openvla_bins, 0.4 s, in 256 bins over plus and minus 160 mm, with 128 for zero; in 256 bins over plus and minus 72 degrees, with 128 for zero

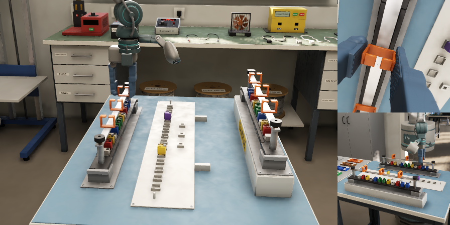R -125 -63 1218, -2 93 37, 100 4 -5, 37. Base. Camera 504, 1 -93 -38

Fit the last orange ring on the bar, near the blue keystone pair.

128 130 129 128 128 128 1 128 128 128
